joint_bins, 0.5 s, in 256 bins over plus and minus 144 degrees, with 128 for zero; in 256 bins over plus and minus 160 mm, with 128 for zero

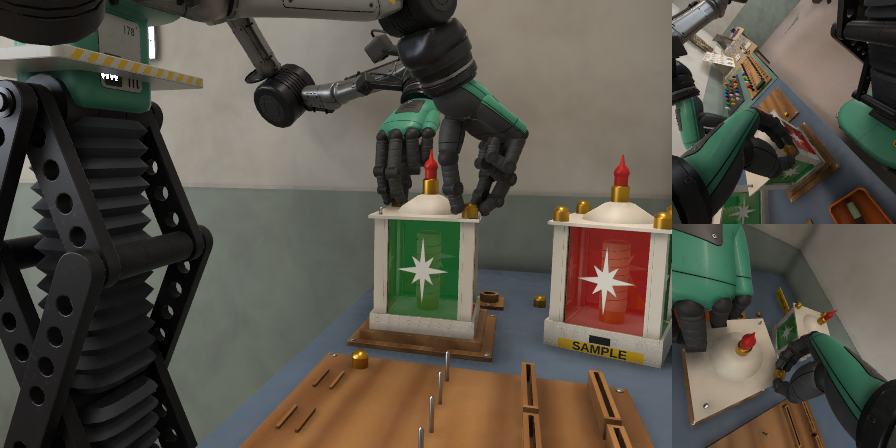R joints 39 20 -57 88 40 -62 9, 475 27 975, -7 -1 -100, 72 69 -6, 16, tips 15 31 124, 23 62 125, 6 63 125, -9 41 57, -22 41 51. L joints 14 34 -25 102 72 -84 -71, 371 130 974, 3 -3 -100, 15 99 -2, 16, tips 14 -31 125, 24 -63 125, 5 -62 125, -10 -41 56, -21 -41 51. Torso joints 450. Base. Camera 523 -605 1028, -31 94 -13, 95 31 0

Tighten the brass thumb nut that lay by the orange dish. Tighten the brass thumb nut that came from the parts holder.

140 117 126 100 160 112 62 49 128 129 128 128 128 129 128 126 128 128 127 134 128 127 133 109 119 135 145 87 140 179 46 128 128 128 128 129 128 129 129 128 128 129 133 128 129 132 127 128 128 128
